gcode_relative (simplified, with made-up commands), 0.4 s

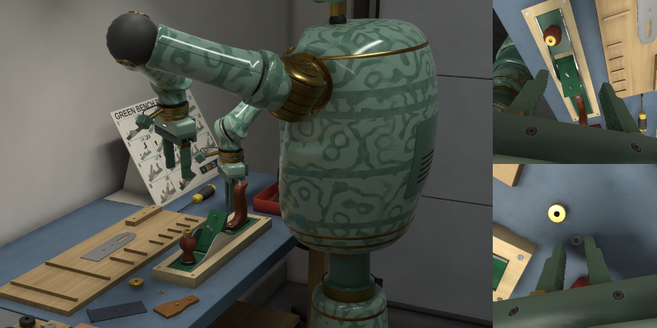R 434 -176 914, 0 1 -100, 70 -71 0, 24. L 383 172 1120, 0 -10 -100, 87 -50 5, 64. Base. Camera -453 1501 1616, 43 -85 -30, -89 -45 0

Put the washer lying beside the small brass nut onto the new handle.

T1 G91 G1 X0.3 Y-0.3 Z-19.0 A0.3 B0.0 C0.1 S24.2
